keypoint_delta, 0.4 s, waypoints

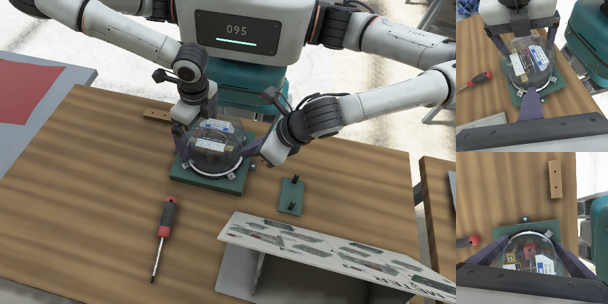R -73 641 461, -1 100 1, 50 0 86, 127. L 51 603 390, -46 85 26, 49 0 87, 0. Base. Camera 1586, 1 84 54, 100 -1 0

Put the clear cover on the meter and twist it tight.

R506502499503499511502499485 L498504502497497502497497502 B500500500
